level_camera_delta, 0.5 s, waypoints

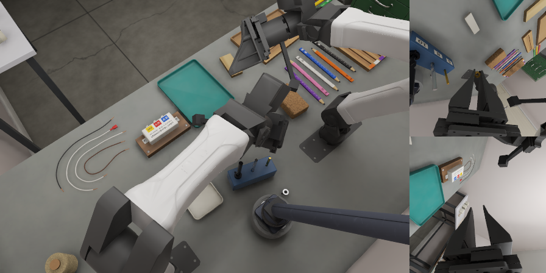R 54 555 444, -92 27 -28, -6 -80 -59, 23. L 94 622 333, 38 84 38, 27 -49 83, 12. Camera 1557, -2 90 44, 100 3 0

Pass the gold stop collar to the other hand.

R500500500500500500500 L526496458494528562496
